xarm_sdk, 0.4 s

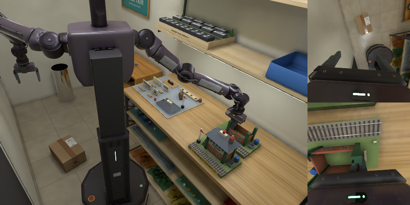R -214 -725 53, 0 1 -100, 95 32 0, 4. L 436 461 173, 0 0 -100, 0 -100 0, 110. Base. Camera -986 88 941, 76 -28 -59, -31 -95 5
right.set_servo_cartesian([-214.0, -725.4, 53.3, 179.9, -0.4, 108.4])
right.set_gripper_position(32)
left.set_servo_cartesian([436.3, 461.3, 173.4, 180.0, 0.1, 0.0])
left.set_gripper_position(850)
base.move(0.0, 0.0, 0.0)

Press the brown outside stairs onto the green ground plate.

right.set_servo_cartesian([-214.5, -725.3, 53.5, 179.9, -0.6, 108.4])
right.set_gripper_position(148)
left.set_servo_cartesian([436.0, 460.5, 174.0, 179.9, 0.1, 0.0])
